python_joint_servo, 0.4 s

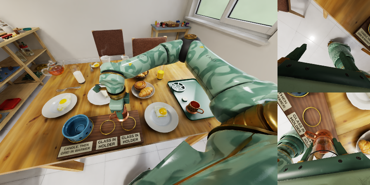R joints 107 34 -99 119 -121 99 -2, 428 -109 129, 0 0 -100, 84 -55 0, 59. L joints 11 122 -11 128 131 -73 51, 367 402 189, -1 0 -100, 0 -100 0, 110. Torso joints 235. Base. Head -34 47. Camera 178 -44 519, 57 -38 -73, -55 -83 0
right.servo_j([1.860, 0.588, -1.735, 2.076, -2.109, 1.722, -0.036])
right.gripper.move(0.059)
left.servo_j([0.198, 2.135, -0.189, 2.239, 2.287, -1.277, 0.883])
left.gripper.move(0.110)
torso.move(0.235)
base.move(0.000, 0.000, 0.000)
head.move(-0.586, 0.816)

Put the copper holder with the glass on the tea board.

right.servo_j([1.798, 0.335, -1.724, 1.889, -2.133, 1.703, 0.046])
right.gripper.move(0.053)
left.servo_j([0.200, 2.136, -0.189, 2.240, 2.287, -1.276, 0.883])
